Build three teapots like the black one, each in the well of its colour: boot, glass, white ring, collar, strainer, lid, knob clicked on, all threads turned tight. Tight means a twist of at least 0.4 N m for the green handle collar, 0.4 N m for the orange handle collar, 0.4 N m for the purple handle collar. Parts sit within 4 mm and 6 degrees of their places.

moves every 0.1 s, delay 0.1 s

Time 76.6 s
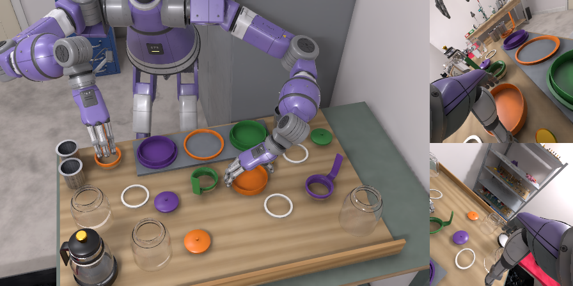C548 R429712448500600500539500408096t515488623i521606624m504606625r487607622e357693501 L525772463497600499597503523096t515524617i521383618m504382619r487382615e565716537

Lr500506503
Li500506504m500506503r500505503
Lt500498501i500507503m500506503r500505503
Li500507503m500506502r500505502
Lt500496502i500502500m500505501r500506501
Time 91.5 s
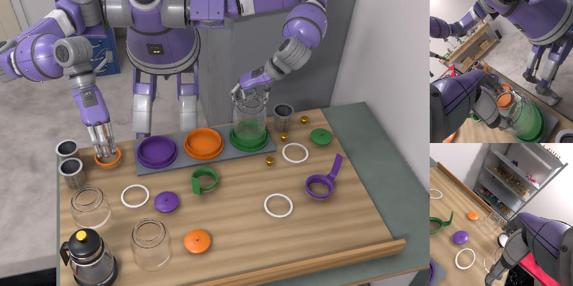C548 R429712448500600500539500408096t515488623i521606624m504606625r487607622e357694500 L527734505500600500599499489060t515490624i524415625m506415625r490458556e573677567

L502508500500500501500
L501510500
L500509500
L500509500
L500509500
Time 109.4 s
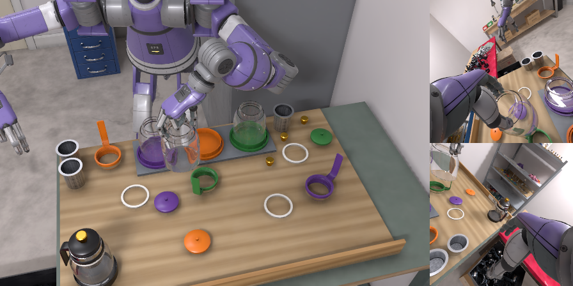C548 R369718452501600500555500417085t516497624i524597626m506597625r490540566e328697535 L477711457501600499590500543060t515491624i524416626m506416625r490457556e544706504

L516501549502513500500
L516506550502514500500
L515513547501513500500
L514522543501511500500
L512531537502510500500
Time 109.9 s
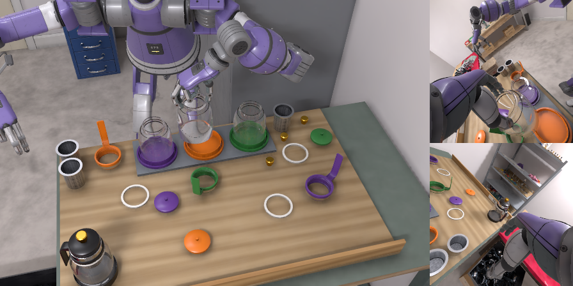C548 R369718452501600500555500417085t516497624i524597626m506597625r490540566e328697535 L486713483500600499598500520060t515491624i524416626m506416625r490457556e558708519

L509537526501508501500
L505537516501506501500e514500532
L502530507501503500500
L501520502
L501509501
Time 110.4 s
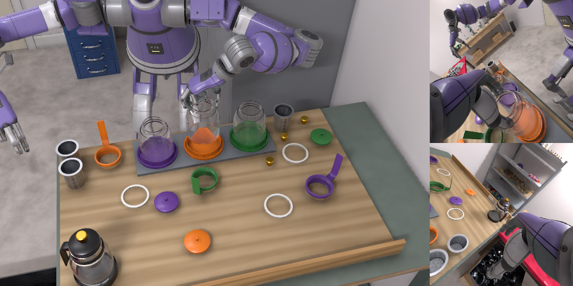C548 R369718452501600500555500417085t516497624i524597626m506597625r490540566e328697535 L490731496500600500600500507060t515491624i524416626m506416625r490457556e567710538

hold
hold
hold
L499505499
L499510499
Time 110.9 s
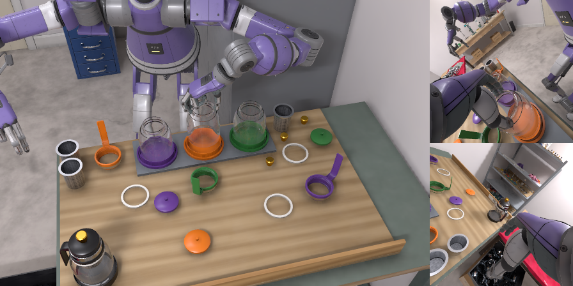C548 R369718452501600500555500417085t516497624i524597626m506597625r490540566e328697535 L491733496500600500600500507060t515491624i524416626m506416625r490457556e568710539

L500510499
L500509499499500500500
L500509500
L500509501
L500509500
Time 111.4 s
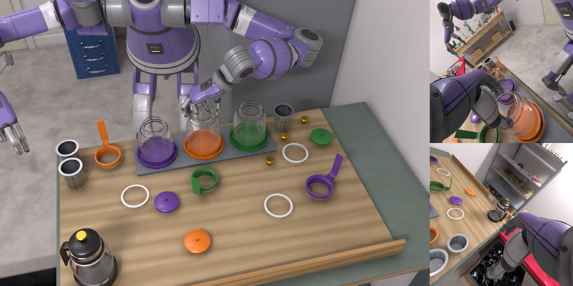C548 R369718452501600500555500417085t516497624i524597626m506597625r490540566e328697535 L490739496500600500600500506060t515491624i524416626m506416625r490457556e568711540

L500508500
L500505500
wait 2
Lt501483499i499509500m500508499
Lt500494500i500503500m500503500
Lt500501500i500499500m500499500
Lt500501500i500499500m500499500
Lt500501500i500498500m500498500
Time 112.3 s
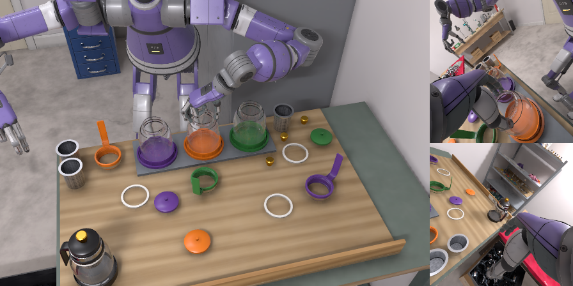C548 R369718452501600500555500417085t516497624i524597626m506597625r490540566e328697535 L490742496500600500600500506064t515493624i524415626m506415625r490457556e568711541

Lt500502500i500498500m500498500
Lt500505500i500495500m500495500r500501502
Lt500510500i500490500m500490500r500501505
Lt500508500r500501505
Li499495500r500501506
L500499500r500501505
L500490500r500501504
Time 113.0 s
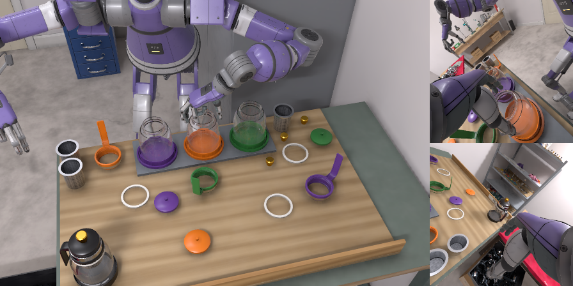C548 R369718452501600500555500417085t516497624i524597626m506597625r490540566e328697535 L490742496500600500600500506085t515503624i524403626m506404625r490459562e568711541

L500480500
L500476500r500500501
L500477500
L500486500
L500495500
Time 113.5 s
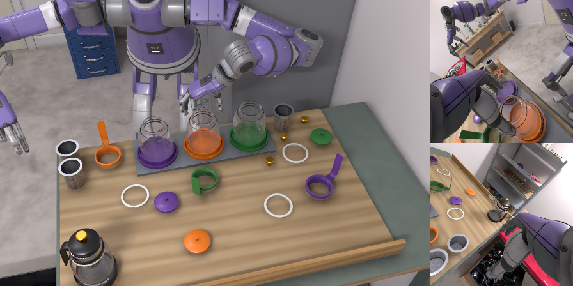C548 R369718452501600500555500417085t516497624i524597626m506597625r490540566e328697535 L490733496500600499600500507086t515504624i523403626m506403625r490460566e567710538

hold
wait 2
Lt500501500i499499500m500506499
Lt500503500i496496500m499527492
Lt500506499i494493499m499547471
Lt500507499i493494498m500542456
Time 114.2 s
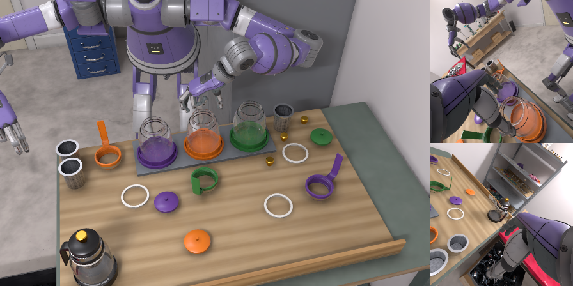C548 R369718452501600500555500417085t516497624i524597626m506597625r490540566e328697535 L490732496500600500600500506083t515505624i522400626m506415623r490460566e567710538

Lm502522464
hold
Lm500502493
Lm500500495
L501501498t500493501i500503501
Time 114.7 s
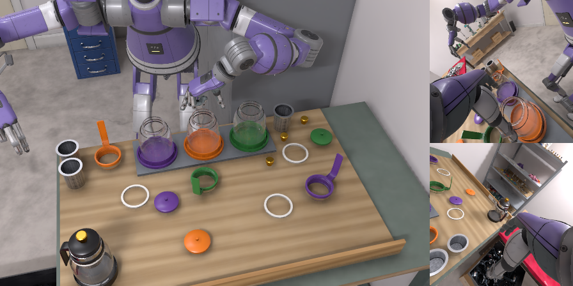C548 R369718452501600500555500417085t516497624i524597626m506597625r490540566e328697535 L490732496500600500600500506071t515512623i515395624m506457578r490460566e567710538

L507504491500498500500t500488501i500508501
L514509482500495500500t500486500i500511501
L522514472500491500500t500488495i500512499
L527517465500487500500t500488488i500513490
L530518461500485500500t501489484i501514483
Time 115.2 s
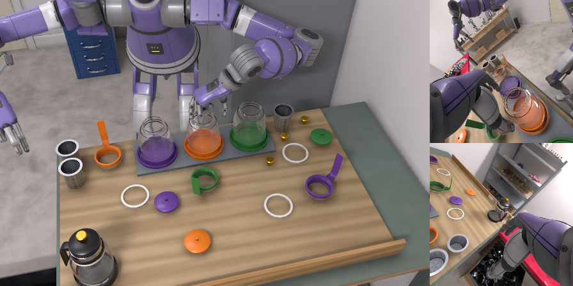C548 R369718452501600500555500417085t516497624i524597626m506597625r490540566e328697535 L496735488500600500599500514049t515496623i515407625m506456574r490460566e568710540

L531519460500483500500t501491487i501511485
L531519460500482500500t501489493i501510492
L531519460499481499500t501490498i501510498
L531519461499481499500t501489500i501511500
L530519461500482500500t500500499i500501499
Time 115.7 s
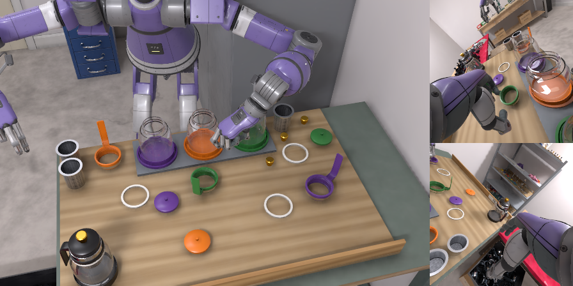C548 R369718452501600500555500417085t516497624i524597626m506597625r490540566e328697535 L511744469499600501591500541023t516480606i516427607m506456574r490460566e567713539

L530519460500481500500t499505500i500501500
L529518460499482499500t500501500i500503500e492507486
L530519460499482499500
L530518461499483499500t501496500
L528520463499485499500t501495500
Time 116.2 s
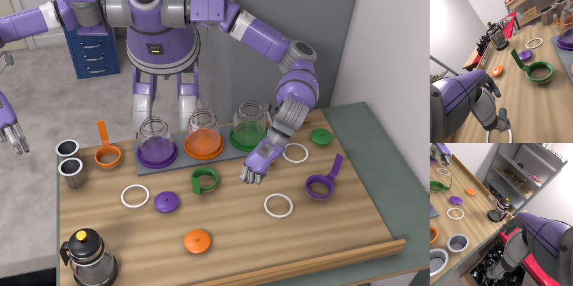C548 R369719452500600500555500417085t516497624i524597626m506597625r490540566e328697535 L528755447499600501572500570016t517477607i517434608m506456574r490460566e562718532

L525521466499488499500t500497499i500503499
L518522475499491499500t500493497i501507497m500500497r500500497
L510521486499494499500t500499500i500500501m500500501r500500501
L504513494m500500501r500500501
hold
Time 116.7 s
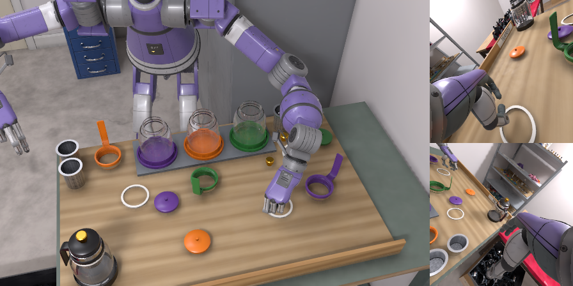C548 R369718452501600500555500417085t516497624i524597626m506597625r490540566e328697535 L541768431500600501553499585006t517469605i518439606m506457573r490460564e555723523

L499500500i500498500
L499500500500500500500
L500502500
L500512500
L500523500500499501500
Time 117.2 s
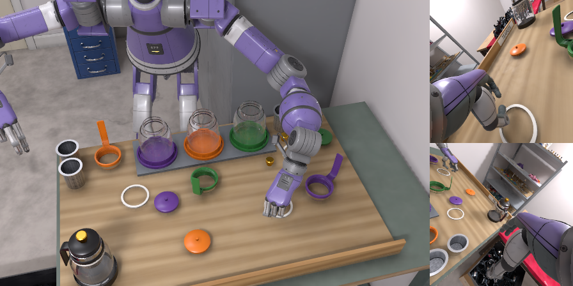C548 R369718452501600500555500417085t516497624i524597626m506597625r490540566e328697535 L542769430500600500553500585010t517471606i518435608m506456574r490460566e554723522

L500524500
L500518500
L499510500
hold
L500500500
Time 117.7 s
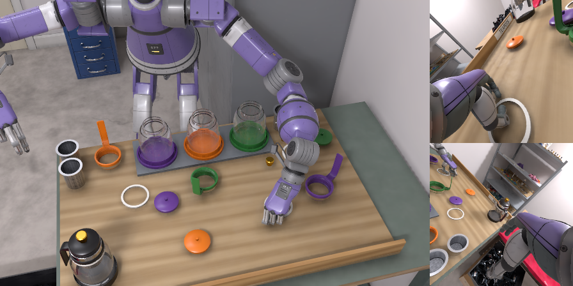C548 R369718452501600500555500417085t516497624i524597626m506597625r490540566e328697535 L541779430499600500552500585010t517471606i518435608m506456574r490460566e552727522

hold
Lt500497500i500503500
Lt500495500i500505500
Li500505500
Li500505500
Li501505500
Lt500499500i501505500
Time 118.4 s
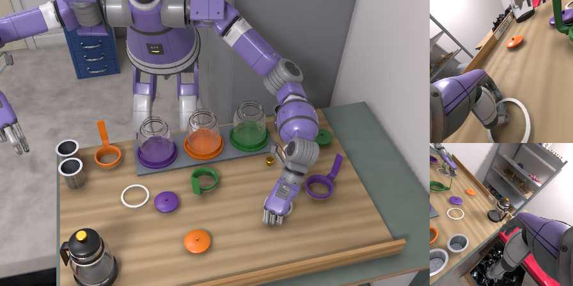C548 R369718452501600500555500417085t516497624i524597626m506597625r490540566e328697535 L541779430499600500552500585002t517466606i518441608m506456574r490460566e552727522

Lt500498500i501505500
Lt500497500i500505500
Lt500496500
Lt500500499i500501499
Lt501498498i501503497m500500498r500500498
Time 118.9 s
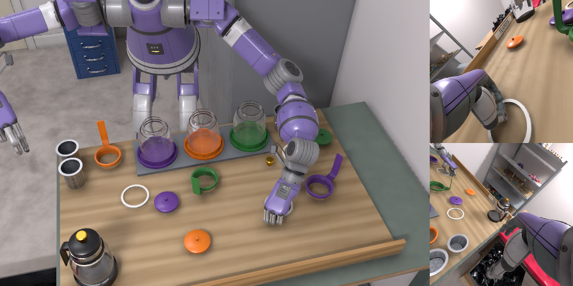C548 R369718452501600500555500417085t516497624i524597626m506597625r490540566e328697535 L541779430499600500552500585000t517464607i519447609m506457574r490460566e552727522

Li501504497m500500497r500500497
L500498500t501496498i501504498m500500497r500500497
L500489501t500496498m500500497r500500497
L498478503499501500500m500500497r500500497
L490470511499505500500m500500497r500500497
L481467520500508500500m500500497r500500497
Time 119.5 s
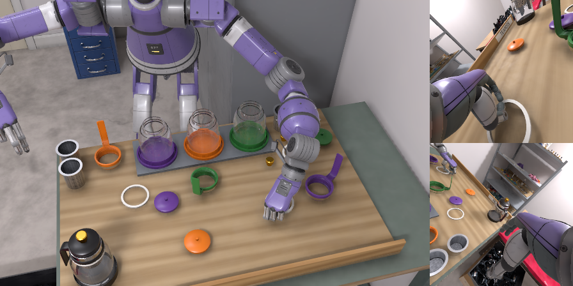C548 R369718452501600500555500417085t516497624i524597626m506597625r490540566e328697535 L541774431499600500553501585000t518464606i520447608m506456569r490460561e553726523

L474469528500510501500
L471475532499512501500m500500497r500499498e517488521
L469476533499514502500
L468476534500515502500
L468476534500516502500
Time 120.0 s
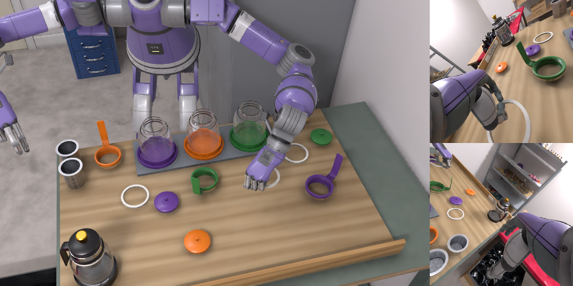C548 R369718452501600500555500417085t516497624i524597626m506597625r490540566e328697535 L527758445499600498569503573000t518464606i520447608m507456565r490459558e562719533

L468476534500516502500
L468475534499516502500
L468475534499517502500
L469476533500517503500
L469476533500516503500
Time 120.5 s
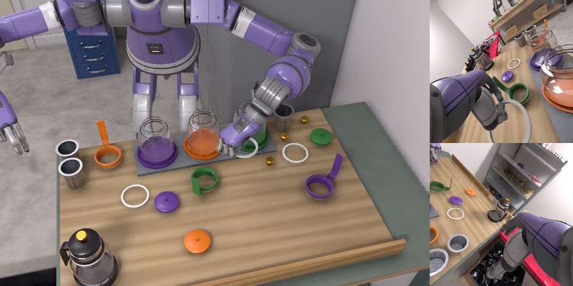C548 R369718452501600500555500417085t516497624i524597626m506597625r490540566e328697535 L510745464496600496587505549000t517464606i520447608m507456564r490459557e566714539

L468476534500516502500
L468476533501515502500
L468477533501514502500
L468482533500514502500
L469494533500512502500
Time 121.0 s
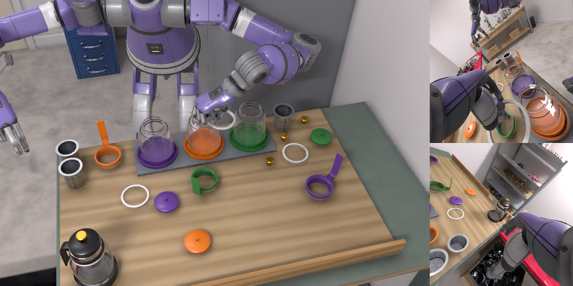C548 R369718452501600500555500417085t516497624i524597626m506597625r490540566e328697535 L492732482492600498597508522000t517464606i520447608m507456564r490459557e566713537

L473508528501510502500
L483518518501507501500e499508502
L492522508500504501500e501505506
L497514502
hold
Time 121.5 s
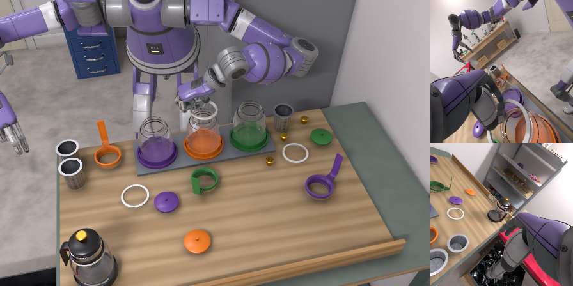C548 R369719452501600500555500417085t516497624i524597626m506597625r490540566e328697535 L481736495490599499599510506000t517464606i520447608m507456564r490459557e564716535

L500500500
hold
L500501500
L500504500501500501500
L499507500
L499508500500500501500
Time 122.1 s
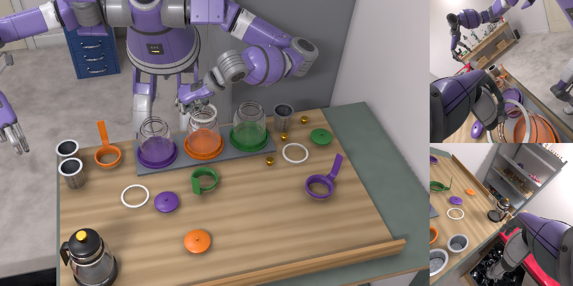C548 R369718452501600500555500417085t516497624i524597626m506597625r490540566e328697535 L480738495489599500599511506000t517464606i520447608m507456564r490459557e564717536

L499508500
L500508500
L500507500
L500504500
hold
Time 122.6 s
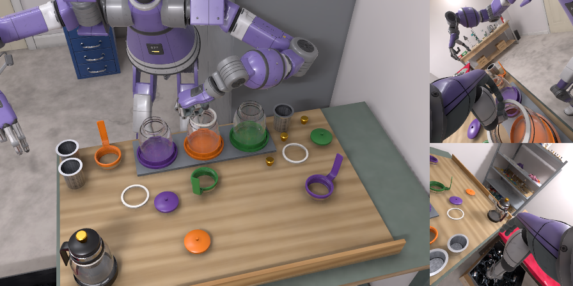C548 R369718452501600500555500417085t516497624i524597626m506597625r490540566e328697535 L480743495488599500599512506000t517464606i520447608m507456564r490459557e565718538

hold
Lt500497499i500503499m500499500r500499500
Lt500499500i500501500m500499500
Lt500501500i500499500m500501500r500501500
Lt500502500i500498500m500501500r500501500
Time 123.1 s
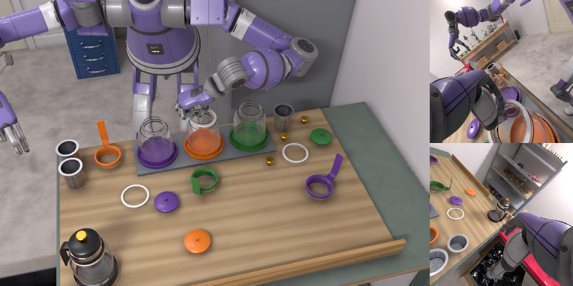C548 R369718452501600500555500417085t516497624i524597626m506597625r490540566e328697535 L480743495488599500599512506000t517464606i519447608m507456564r490458557e565718538

Lt500503500i500497500
Lt500507501i499491500m500500504r500501504
Lt500506500i499490499m500500506r500501506
Lt500503500m500500506r500501506
Li499497500m500500505r500500504
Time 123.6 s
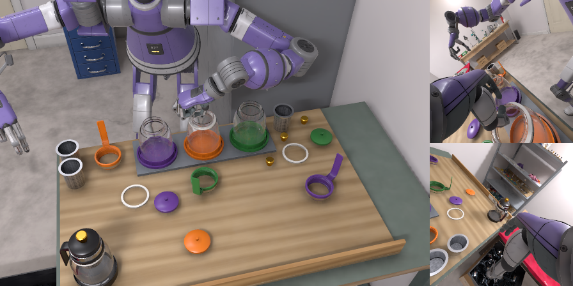C548 R369718452501600500555500417085t516497624i524597626m506597625r490540566e328697535 L480743495488599500599512506009t517471606i518437608m507457569r490460562e565718538

Lm500500504r500500503
L501498500
L503489500500501500500
L507481499500502500500
L523484497500504499500
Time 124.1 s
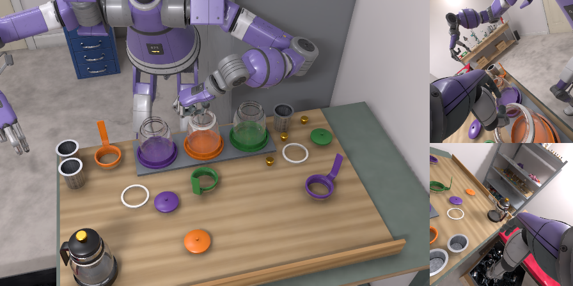C548 R369718452501600500555500417085t516497624i524597626m506597625r490540566e328697535 L481740495488599500599512505010t517471606i518436608m507457574r490460566e565718538

L540491494500507499500
L548498494500509499500
L552502493500510498500
L552504493500511498500
L550505493500512498500
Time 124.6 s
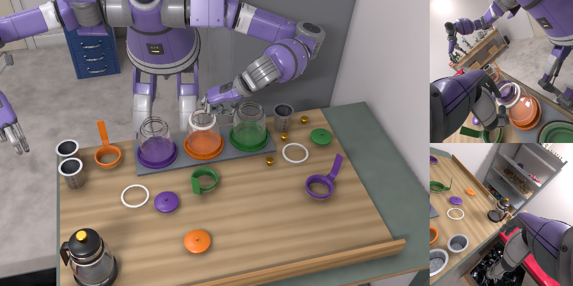C548 R369718452501600500555500417085t516497624i524597626m506597625r490540566e328697535 L504737492490599501599510490010t517471606i518436608m507457574r490460566e570708545

L552505493500512497500
L553506493500512497500
L552505493500513497500
L552506493500513497500
L551507493499513497500e497500489
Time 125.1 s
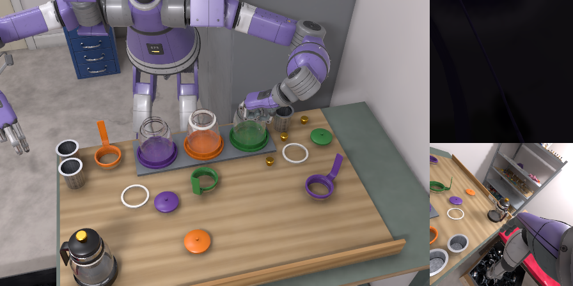C548 R369718452501600500555500417085t516497624i524597626m506597625r490540566e328697535 L532739488493600502594507468010t517471606i518436608m507457574r490460566e570707545

L550510494499513497500e498494488
L546512494499512496500e498492487
L541515494500510497500e498489487
L539522494499510497500e498488486
L538530495499510497500e495495485
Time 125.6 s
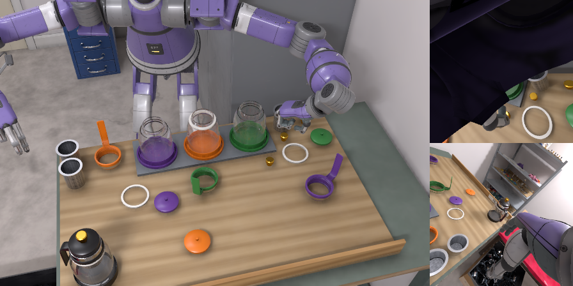C548 R369719452501600500555500417085t516497624i524597626m506597625r490540566e328697535 L557745485496600502585504448010t517471606i518436608m507457574r490460566e569704539

L533537496499509497500e493504484
L523541496499507497500e492510485
L514539497500505498500
L506532499500503498500
L502521500
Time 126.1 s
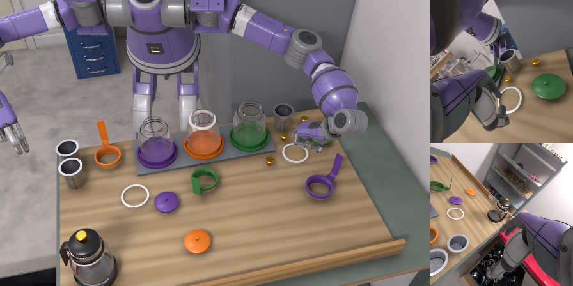C548 R369718452501600500555500417085t516497624i524597626m506597625r490540566e328697535 L571765483499600501578502437010t517471606i518436608m507457574r490460566e565706531

L501508500
hold
hold
L499512500
L499524500499500500500
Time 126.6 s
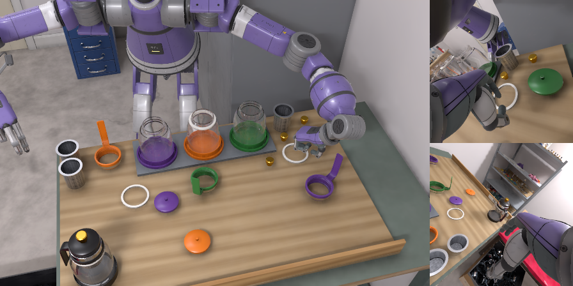C548 R369718452501600500555500417085t516497624i524597626m506597625r490540566e328697535 L571769483500600500578500437010t517471606i518436608m507457574r490460566e564708530

L499525500
L500519500
L500510500
L500503500
hold
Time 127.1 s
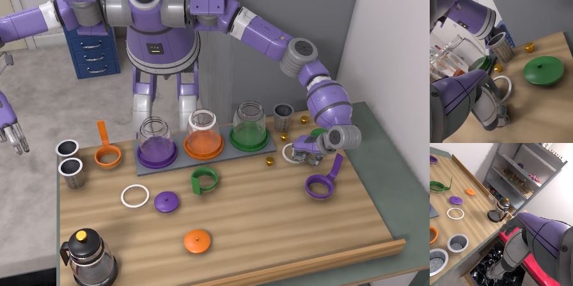C548 R369718452501600500555500417085t516497624i524597626m506597625r490540566e328697535 L571779483500600500578500437010t517471606i518436608m507457574r490460566e562713529

hold
Lt500497500i500503500
Lt500495500i500505500
Li500505500
Lt500497500i501505500
Li501505500
Lt500498500i501505500
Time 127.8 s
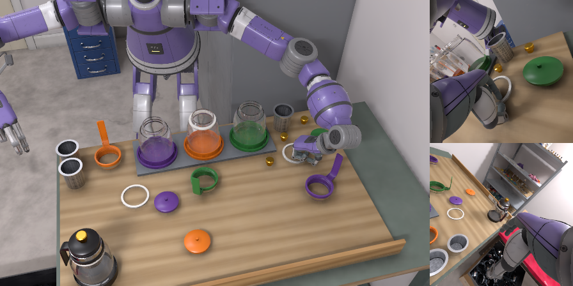C548 R369718452501600500555500417085t516497624i524597626m506597625r490540566e328697535 L571779483500600500578500437001t517466607i518442608m507457574r490460566e562713529

Lt500498500i500505500
Lt500497500i500505500
Lt500497500i500501500
Lt500500498i500502498
Lt501498497i501504497m500500497r500500497
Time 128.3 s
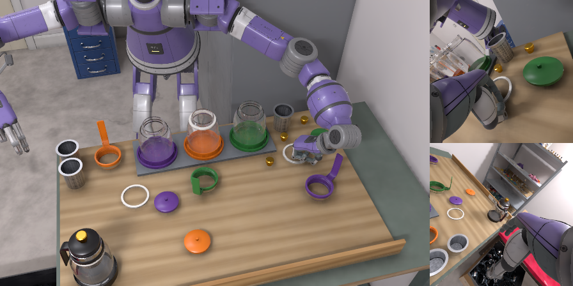C548 R369718452501600500555500417085t516497624i524597626m506597625r490540566e328697535 L571779483500600500578500437000t517463607i519446609m507457574r490460566e562712529

hold
L500498500t501496499i501504498m500500497r500500497
L500489500t500496499m500500497r500500497
L499477500500499500500m500500497r500500497
L497465502500496500500m500500497r500500497
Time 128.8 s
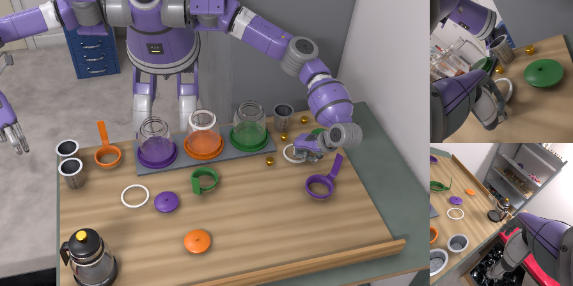C548 R369718452501600500555500417085t516497624i524597626m506597625r490540566e328697535 L571776483500600500578500437000t518464606i519448608m507457569r490460561e563712529

L496456504499493499500
L491451506499489499500m500500497r500499498
L486452509499486499500
L481455513499483499500
L476459517499479499500m500499499r500499499
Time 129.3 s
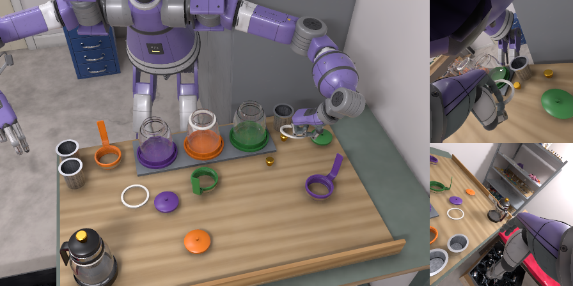C548 R369718452501600500555500417085t516497624i524597626m506597625r490540566e328697535 L566751486503600498588496453000t517464606i519448608m507457565r490459558e570701541

L471462521499476499500
L467466523499474499500e506465547
L464471524499473499500
L463477525500474499500
L462490526500477499500
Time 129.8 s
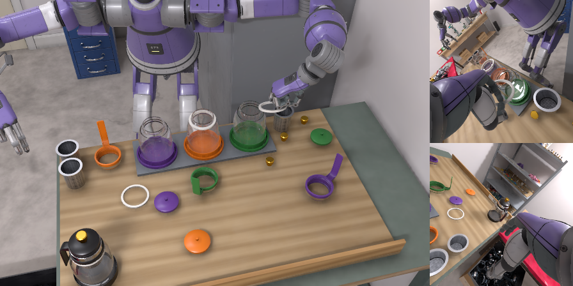C548 R369718452501600500555500417085t516497624i524597626m506597625r490540566e328697535 L549732498509600498600491497000t517464606i519448608m507456564r490458557e574684564

L466505523500481499500
L479516514500487500500
L490521506500492500500
L497514501
L500505500
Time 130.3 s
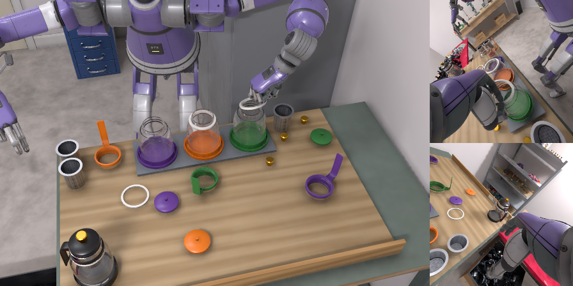C548 R369718452501600500555500417085t516497624i524597626m506597625r490540566e328697535 L537737507511599501597489523000t517464606i519448608m507456564r490458557e571674579

hold
hold
L500500499503500501500
L499501499506500502500
L499501498508500502500
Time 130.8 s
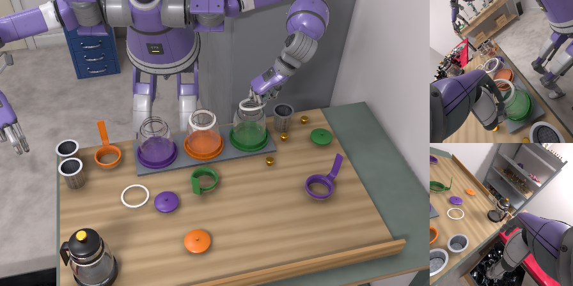C548 R369718452501600500555500417085t516497624i524597626m506597625r490540566e328697535 L537738507510599504597490523000t517464606i519448608m507456564r490458557e571674578

L499501499508499501500
L499501499508499501500
L499501499508500502500
L500501498508500502500
L500501498508500501500
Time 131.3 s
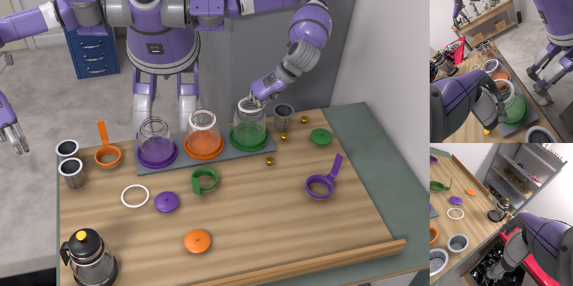C548 R369718452501600500555500417085t516497624i524597626m506597625r490540566e328697535 L536738507506598519597489522000t517464606i519448608m507456564r490458557e573678571

L499501499507500501500
L499502499507499502500
L499502499508499502500
L499502499507500501500
L500504499505500501500
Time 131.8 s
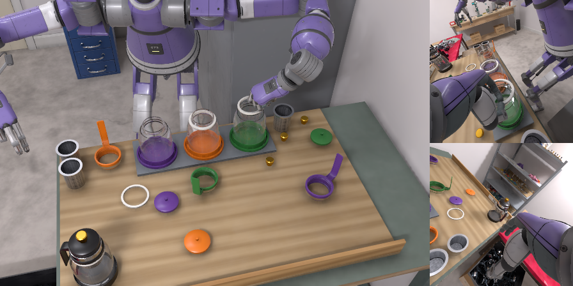C548 R369718452501600500555500417085t516497624i524597626m506597625r490540566e328697535 L536739507503594533597489521000t517464606i519448608m507456564r490458557e574683564

L500506500502500500500
L500507500
L500507500
L500505500
hold
